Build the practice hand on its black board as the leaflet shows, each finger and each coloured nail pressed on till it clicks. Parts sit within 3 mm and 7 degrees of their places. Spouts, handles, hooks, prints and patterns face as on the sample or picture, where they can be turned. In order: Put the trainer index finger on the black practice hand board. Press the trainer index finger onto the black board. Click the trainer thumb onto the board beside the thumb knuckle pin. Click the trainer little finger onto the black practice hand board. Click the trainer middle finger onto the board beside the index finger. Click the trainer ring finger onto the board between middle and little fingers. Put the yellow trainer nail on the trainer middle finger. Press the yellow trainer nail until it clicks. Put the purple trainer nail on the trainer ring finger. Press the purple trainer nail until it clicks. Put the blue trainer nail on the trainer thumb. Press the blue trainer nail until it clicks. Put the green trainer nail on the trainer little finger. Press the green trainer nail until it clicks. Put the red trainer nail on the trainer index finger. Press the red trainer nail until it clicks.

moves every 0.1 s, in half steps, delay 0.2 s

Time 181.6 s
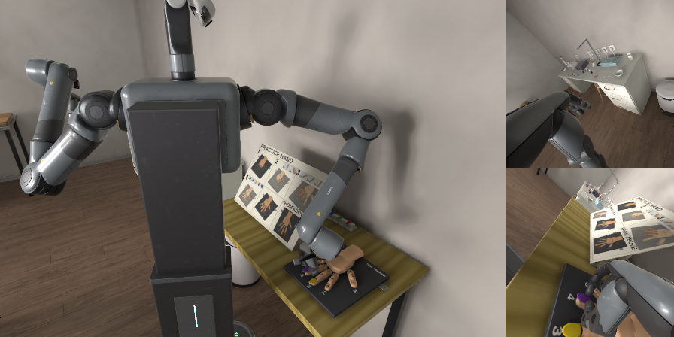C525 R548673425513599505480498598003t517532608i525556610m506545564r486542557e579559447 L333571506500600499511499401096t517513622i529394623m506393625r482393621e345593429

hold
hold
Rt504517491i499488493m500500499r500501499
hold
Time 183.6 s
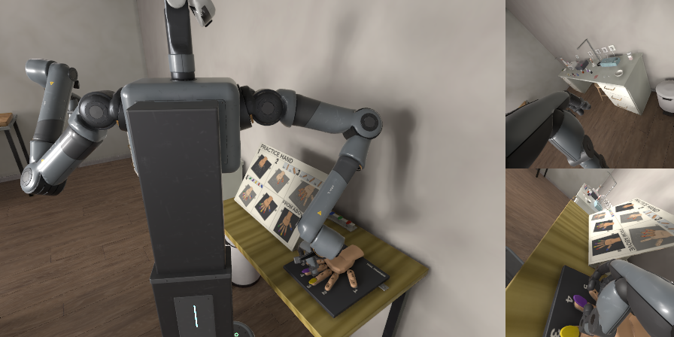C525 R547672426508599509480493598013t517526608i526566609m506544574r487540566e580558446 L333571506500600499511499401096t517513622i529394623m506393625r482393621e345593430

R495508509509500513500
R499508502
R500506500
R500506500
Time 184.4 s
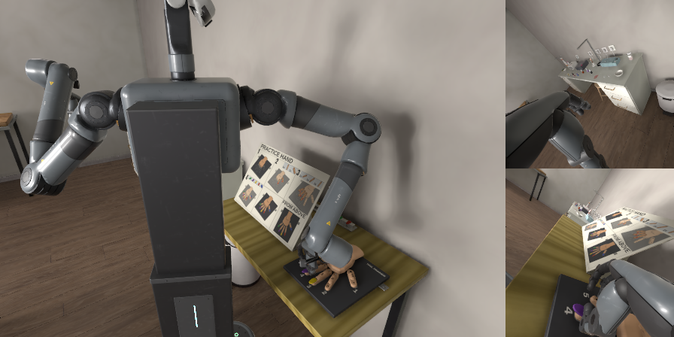C525 R546674429496598517481483597011t517527606i526566609m506544575r487540567e579561445 L333571506500600499511499401096t517513622i529394623m506393625r482393621e345593430

R501516504
R501520504t500497503
R501524504t500496504
R500526506t500494505
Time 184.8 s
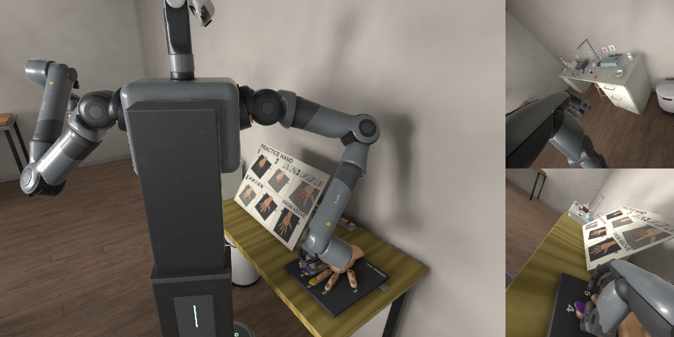C525 R546674428496599516481484597009t517530604i526566609m506544575r487540567e579562446 L333571506500600499511499401096t517513622i529394623m506393625r482393621e345593429

Rt500493506
Rt501491507
Rt501490508
Rt501489508
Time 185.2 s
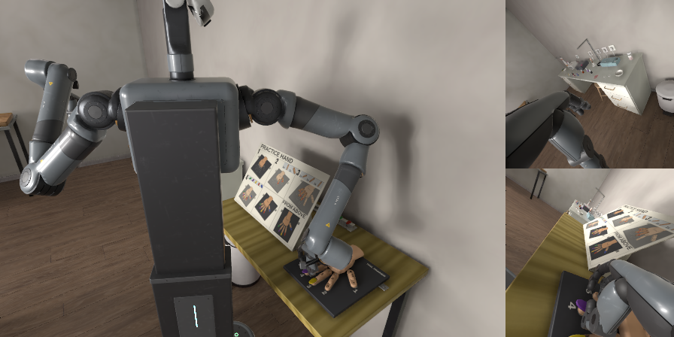C525 R546675428497599515481485597007t517531603i526566609m506544575r487540567e578562446 L333572506501600499511499401096t517513622i529394623m506393625r482393621e345593429

Rt501489509
R500516508t501488509
R500506508t501487509
R500490506t501487508
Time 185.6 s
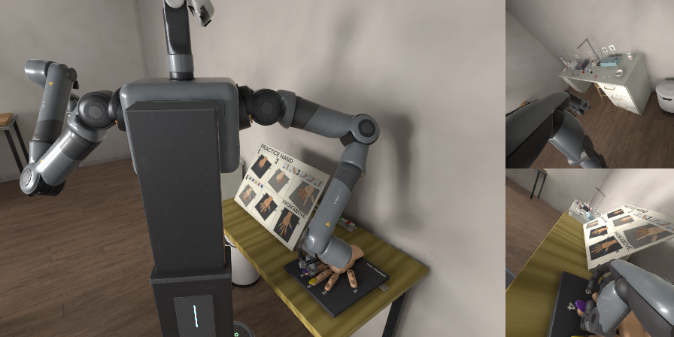C525 R546675428497599515481485597009t517530604i526566609m506544575r487540567e579562446 L333572506501600499511499401096t517513622i529394623m506393625r482393621e345593429

R501474504
R510464501t500492504
R524458505t499504498
R538448511502498499500t499508495
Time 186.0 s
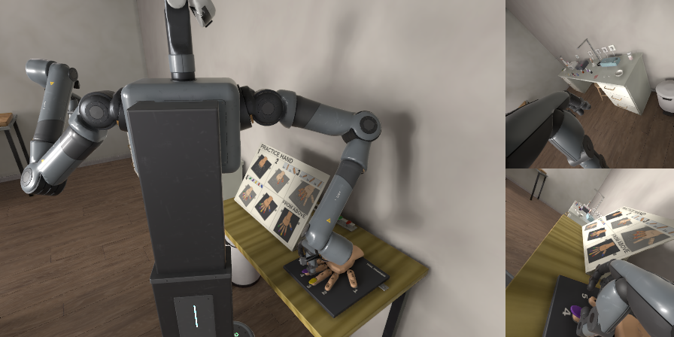C525 R546670429496599516481483597021t518518612i526566609m506544575r487540567e580557447 L333571506500600499511499401096t517513622i529394623m506393625r482393621e345593430

R549436516501498498500t499509495
R560430521
R565428527499498498500
R565430535499496496500
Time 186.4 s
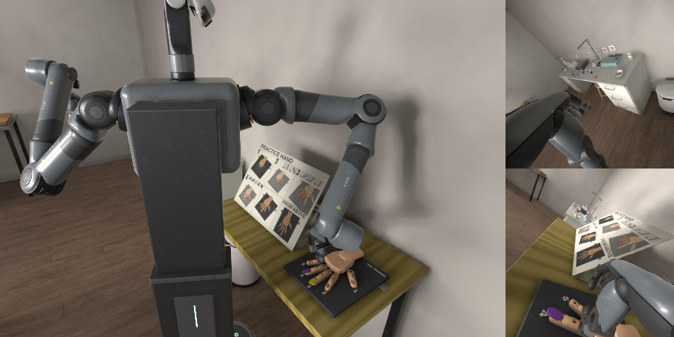C525 R555658432497599516480483597014t517525608i526566609m506544575r487540567e581540449 L333571506500600499511499401096t517513622i529394623m506393625r482393621e345593430

R565434543499496496500
R566442554499496496500
R565450562500494494500
R563458570498494493500
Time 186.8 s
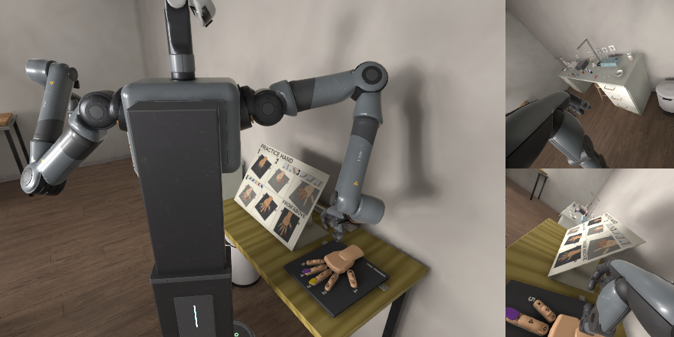C525 R570643440500599515477486596012t517527608i526566609m506544575r487540567e577519451 L333571506500600499511499401096t517513622i529394623m506393625r482393621e345593430

R562466576498494493500
R558478583498494493500
R552488588498492491500
R549498591498492491500
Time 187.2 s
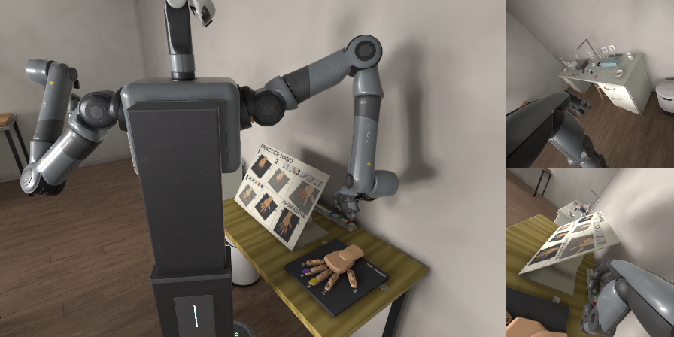C525 R584634455504599513472489595012t517527608i526566609m506544575r487540567e571507452 L333571506500600499511499401096t517513622i529394623m506393625r482393621e345593430

R542508593498492493500
R538518594498492493500
R531528594500492492500
R524540592500492492500
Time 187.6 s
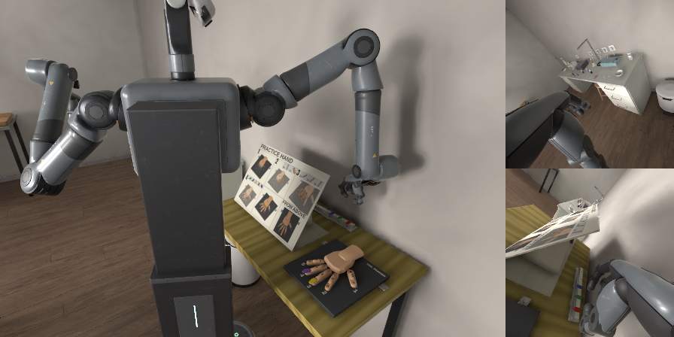C525 R594634476509599512465492593012t517527608i526566609m506544575r487540567e571507452 L333571506500600499511499401096t517513622i529394623m506393625r482393621e345593430

R516548590500492494500
R505558585499492496500
R497568576499492496500
R486574565499492496500
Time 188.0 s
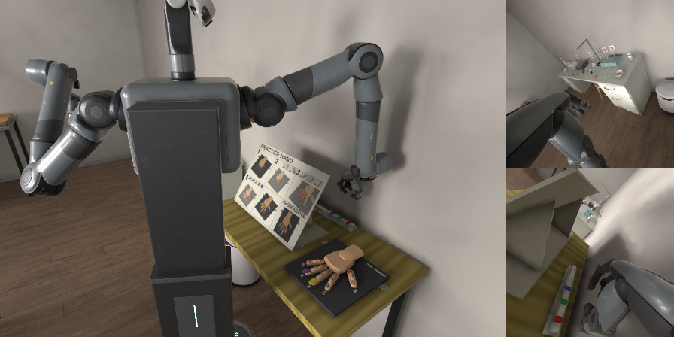C525 R599643496513599512459494591012t517527608i526566609m506544575r487540567e576517455 L333571506500600499511499401096t517513622i529394623m506393625r482393621e345593430

R479576552501494496500
R476568535501494496500
R476554520
R482536512501498498500
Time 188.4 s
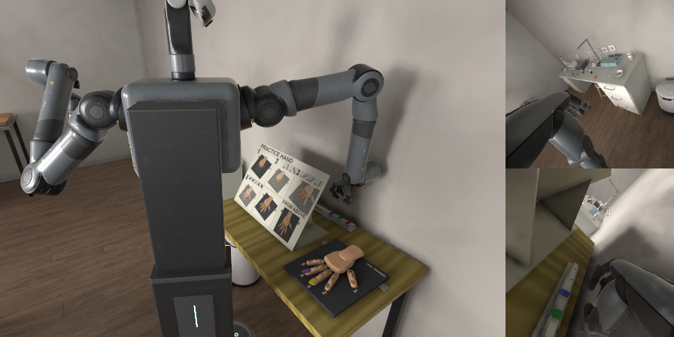C525 R595660509514598512455496589012t517527608i526566609m506544575r487540567e580533458 L333571506500600499511499401096t517513622i529394623m506393625r482393621e345593430

R488522505500498500500
R494510500
R498504499
hold
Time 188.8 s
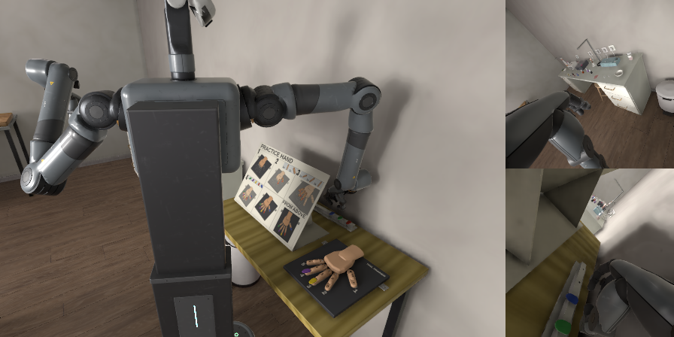C525 R592667511514598512453496588012t517527608i526566609m506544575r487540567e580538459 L333571506500600499511499401096t517513622i529394623m506393625r482393621e345593430

hold
Rt500499500
R498504499501498498500
R498508499
R499510498500498500500
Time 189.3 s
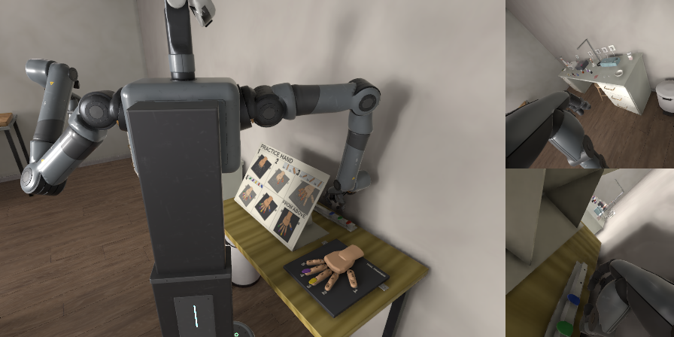C525 R592667511515598512452496588012t517526608i526566609m506544575r487540567e580538459 L333571506500600499511499401096t517513622i529394623m506393625r482393621e345593430

R499510498e500510508
R496512499500498500500
R496512499
R499512498500498500500
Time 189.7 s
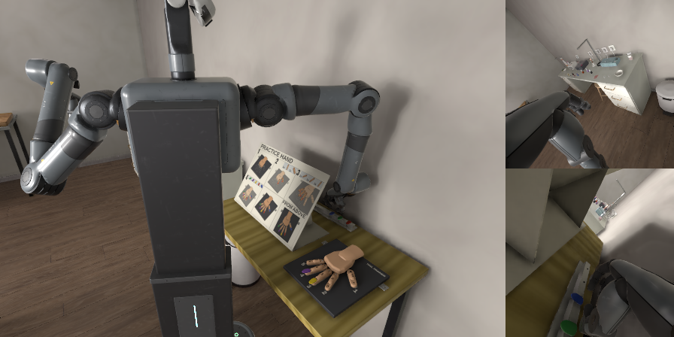C525 R591670511515598513451496587013t517526608i526566609m506544575r487540567e580540461 L333571506500600499511499401096t517513622i529394623m506393625r482393621e345593429

R500510500
R500510500
R500508500
R500508500
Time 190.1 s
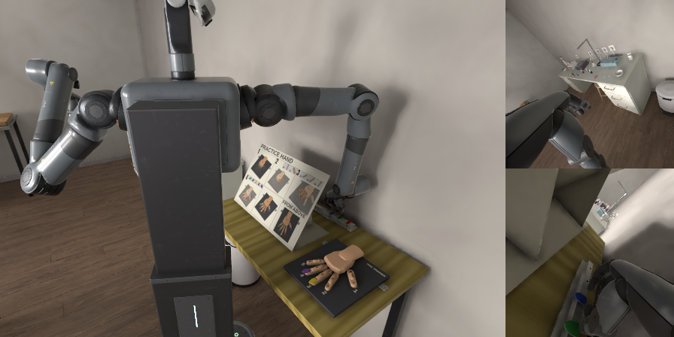C525 R591672511515598513450496587013t517526608i526566609m506544575r487540567e580543461 L333571506500600499511499401096t517513622i529394623m506393625r482393621e346593429

R500508500
R500510500
R500510500
R500508500
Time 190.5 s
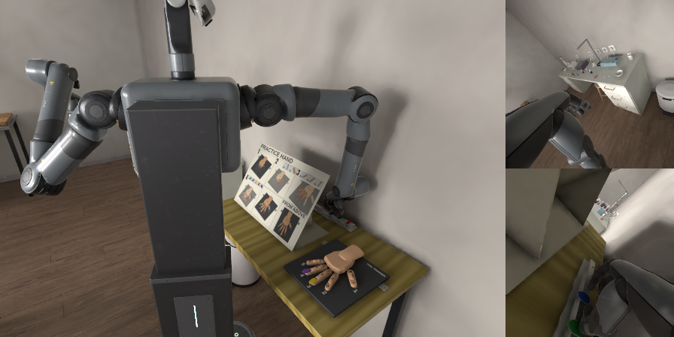C525 R591674511515598513450496587013t517526608i526566609m506544575r487540567e580545461 L333571506500600499511499401096t517513622i529394623m506393625r482393621e345593429

R500500500i500501500
Ri500501501
hold
R500500500
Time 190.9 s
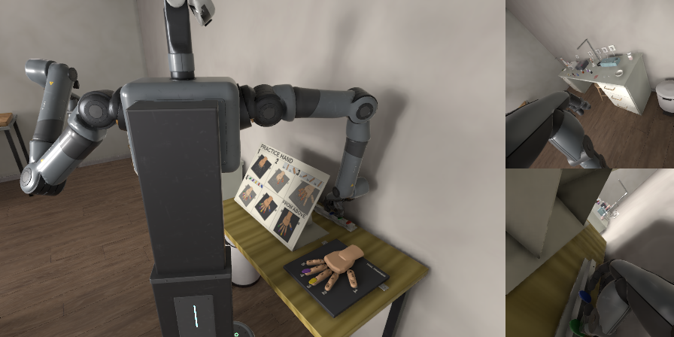C525 R591674511515598513450496587013t517526608i526566609m506544575r487540567e580545461 L333571506500600499511499401096t517513622i529394623m506393625r482393621e346593429

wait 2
Rt500504500i499496500
Rt500505500i499495500
hold
Ri499495500
